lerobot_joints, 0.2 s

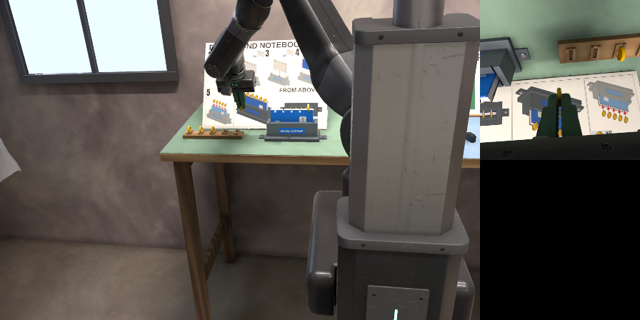R joints -46 52 78 -37 35 74, 604 379 114, 48 0 -88, 0 100 0, 4. Torso joints 464. Base. Camera -708 87 551, 88 21 -42, 20 -98 -7
{"j1.pos": -46.0, "j2.pos": 51.5, "j3.pos": 78.4, "j4.pos": -36.5, "j5.pos": 35.1, "j6.pos": 73.7, "grip.pos": 3, "t1.pos": 464.3, "forward.pos": 0.0, "left.pos": 0.0, "turn_left.pos": 0.0}

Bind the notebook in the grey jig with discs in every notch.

{"j1.pos": -42.3, "j2.pos": 46.7, "j3.pos": 84.4, "j4.pos": -36.6, "j5.pos": 32.8, "j6.pos": 70.8, "grip.pos": 0, "t1.pos": 464.2, "forward.pos": 0.0, "left.pos": -0.1, "turn_left.pos": 0.0}
